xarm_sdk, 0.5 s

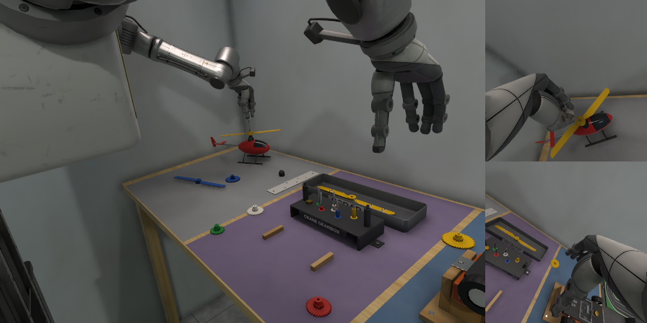R 483 -214 273, 0 0 -100, 100 0 0, 104, tips 9 -10 133, 25 112 135, 7 113 135, -11 113 131. L 682 502 189, 0 0 -100, -80 -60 0, 7, tips 17 -38 134, 26 -61 135, 7 -62 136, -11 -46 62. Base. Camera 37 -474 424, 49 80 -34, 83 -55 -12
right.set_servo_cartesian([482.7, -213.9, 273.0, -179.9, 0.1, 90.0])
right.set_gripper_position(850)
right.move_thumb(8.8, -10.0, 133.1)
right.move_index(24.9, 112.2, 134.9)
right.move_middle(6.5, 112.7, 135.3)
right.move_ring(-11.4, 113.1, 131.3)
left.set_servo_cartesian([682.1, 502.2, 189.5, 179.9, -0.2, -53.5])
left.set_gripper_position(58)
left.move_thumb(16.5, -38.1, 134.1)
left.move_index(25.8, -60.5, 135.3)
left.move_middle(7.1, -62.3, 135.8)
left.move_ring(-10.9, -45.7, 61.8)
base.move(0.0, 0.0, 0.0)

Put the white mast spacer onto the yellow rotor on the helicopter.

right.set_servo_cartesian([482.8, -213.9, 272.9, -179.9, 0.0, 90.0])
left.set_servo_cartesian([681.5, 501.0, 180.7, 179.9, -0.2, -53.5])
left.set_gripper_position(0)
left.move_thumb(17.5, -45.1, 132.1)
left.move_index(24.7, -58.0, 134.7)
left.move_middle(6.1, -57.3, 132.8)
left.move_ring(-10.9, -45.7, 62.4)
base.move(0.0, 0.2, 0.0)
